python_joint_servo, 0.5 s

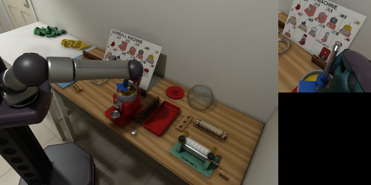R joints 50 57 63 81 -4 62 -52, 550 30 207, -33 24 -91, 53 85 3, 11, tips 15 30 124, 15 65 125, 7 45 63, -10 43 56, -22 41 51. Torso joints 686. Base. Camera 485 -736 823, 13 73 -67, 99 -17 0
arm.servo_j([0.864, 0.990, 1.092, 1.422, -0.067, 1.090, -0.901])
arm.gripper.move(0.011)
arm.move_thumb(0.015, 0.030, 0.124)
arm.move_index(0.015, 0.065, 0.125)
arm.move_middle(0.007, 0.045, 0.063)
arm.move_ring(-0.010, 0.043, 0.056)
arm.move_little(-0.022, 0.041, 0.051)
torso.move(0.686)
base.move(0.000, 0.000, 0.000)

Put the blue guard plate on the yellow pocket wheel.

arm.servo_j([0.858, 1.037, 1.064, 1.446, -0.088, 1.035, -0.931])
arm.gripper.move(0.000)
arm.move_thumb(0.016, 0.042, 0.120)
arm.move_index(0.017, 0.052, 0.121)
arm.move_middle(0.007, 0.044, 0.063)
arm.move_ring(-0.011, 0.042, 0.056)
arm.move_little(-0.021, 0.040, 0.052)
